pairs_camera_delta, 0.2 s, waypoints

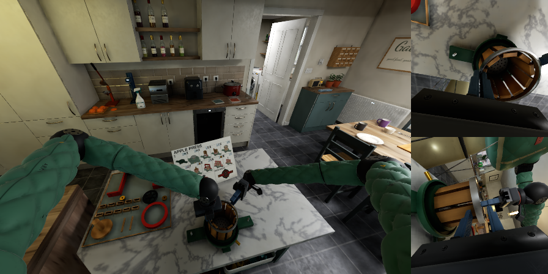R 134 327 710, -66 42 -63, 0 -83 -56, 34. L 13 365 639, 4 82 57, 97 -16 16, 4. Base. Camera 824, 0 -83 -56

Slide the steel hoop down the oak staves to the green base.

R: position x=-5 y=+2 z=-5 rotation rx=+0.5 ry=+0.2 rz=-0.1 | L: position x=+0 y=+0 z=-1 rotation rx=+0.2 ry=+0.0 rz=+0.1 grip=-4 | base forward=+0 left=+0 turn_left=+0.0
